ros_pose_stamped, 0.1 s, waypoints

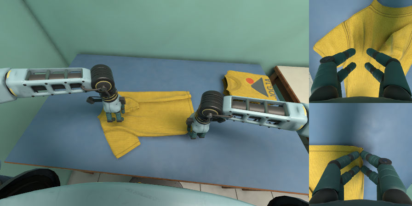R 361 -147 30, 0 0 -100, -99 -14 0, 0, tips 18 -9 131, 19 7 132, -19 7 129, -19 -9 129. L 385 195 78, -3 0 -100, 99 12 -3, 22, tips 19 20 130, 19 -18 129, -19 -18 130, -19 18 129. Base. Head 6 56. Camera 124 7 590, 55 5 -83, 10 -100 0
right_pose: {position: {x: 0.3608, y: -0.1466, z: 0.0302}, orientation: {x: -0.755, y: 0.655, z: 0.001, w: 0.000}}
right_gripper: {position: 0.0000}
right_thumb: {thumb_x: 0.0183, thumb_y: -0.0092, thumb_z: 0.1308}
right_index: {index_x: 0.0186, index_y: 0.0067, index_z: 0.1320}
right_middle: {middle_x: -0.0186, middle_y: 0.0071, middle_z: 0.1285}
right_ring: {ring_x: -0.0186, ring_y: -0.0087, ring_z: 0.1285}
left_pose: {position: {x: 0.3848, y: 0.1949, z: 0.0778}, orientation: {x: -0.665, y: -0.747, z: 0.010, w: 0.011}}
left_gripper: {position: 0.0220}
left_thumb: {thumb_x: 0.0187, thumb_y: 0.0202, thumb_z: 0.1303}
left_index: {index_x: 0.0186, index_y: -0.0180, index_z: 0.1295}
left_middle: {middle_x: -0.0186, middle_y: -0.0179, middle_z: 0.1296}
left_ring: {ring_x: -0.0186, ring_y: 0.0176, ring_z: 0.1294}
base: {forward: 0.0000, left: 0.0000, turn_left: 0.000}
head: {pan: 0.097, tilt: 0.978}

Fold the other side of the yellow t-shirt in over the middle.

right_pose: {position: {x: 0.3609, y: -0.1468, z: 0.0293}, orientation: {x: -0.751, y: 0.660, z: 0.001, w: 0.000}}
right_thumb: {thumb_x: 0.0182, thumb_y: 0.0222, thumb_z: 0.1092}
right_index: {index_x: 0.0186, index_y: -0.0371, index_z: 0.0921}
right_middle: {middle_x: -0.0186, middle_y: -0.0287, middle_z: 0.0987}
right_ring: {ring_x: -0.0186, ring_y: 0.0280, ring_z: 0.0996}
left_pose: {position: {x: 0.3516, y: 0.1918, z: 0.0802}, orientation: {x: -0.655, y: -0.755, z: -0.007, w: -0.003}}
left_gripper: {position: 0.0336}
left_thumb: {thumb_x: 0.0187, thumb_y: 0.0248, thumb_z: 0.1314}
left_index: {index_x: 0.0186, index_y: -0.0252, index_z: 0.1314}
left_middle: {middle_x: -0.0186, middle_y: -0.0255, middle_z: 0.1315}
left_ring: {ring_x: -0.0186, ring_y: 0.0247, ring_z: 0.1314}
base: {forward: 0.0004, left: 0.0000, turn_left: 0.000}
head: {pan: 0.082, tilt: 0.970}
